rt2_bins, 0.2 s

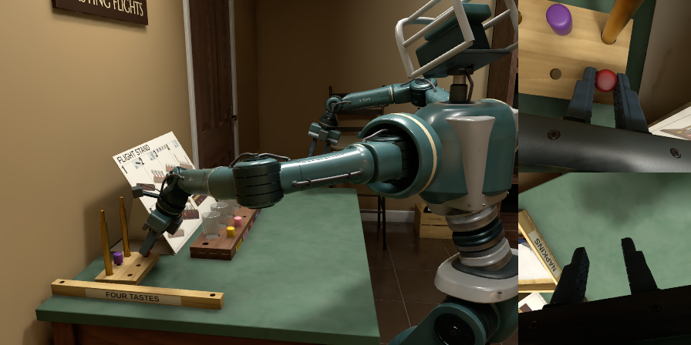R 623 -160 138, 24 18 -95, -78 -54 -30, 35. L 507 587 43, 41 33 -85, 65 -76 2, 20. Base. Camera -461 1009 488, 75 -62 -25, -64 -77 -3

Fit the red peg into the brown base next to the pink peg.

0 128 128 128 128 128 128 174 128 128 130 128 128 128 254 128 128 128
